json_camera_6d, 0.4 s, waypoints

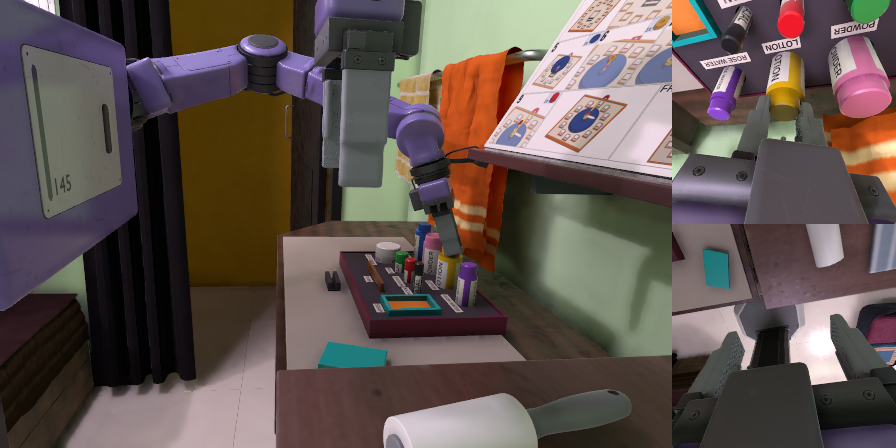R 9 -50 333, -4 97 25, 14 25 -96, 94. L 208 37 760, 31 94 14, 28 -23 93, 30. Base. Camera 333, 4 -97 -25
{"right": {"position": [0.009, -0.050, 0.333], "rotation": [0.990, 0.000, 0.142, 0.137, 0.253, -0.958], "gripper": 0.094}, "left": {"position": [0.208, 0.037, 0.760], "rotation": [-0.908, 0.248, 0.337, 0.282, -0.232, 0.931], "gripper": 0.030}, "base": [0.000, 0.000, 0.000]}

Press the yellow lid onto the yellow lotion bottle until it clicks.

{"right": {"position": [0.012, -0.049, 0.335], "rotation": [0.990, 0.004, 0.143, 0.137, 0.252, -0.958], "gripper": 0.094}, "left": {"position": [0.206, 0.054, 0.766], "rotation": [-0.914, 0.233, 0.332, 0.282, -0.225, 0.933], "gripper": 0.000}, "base": [0.000, 0.000, 0.000]}
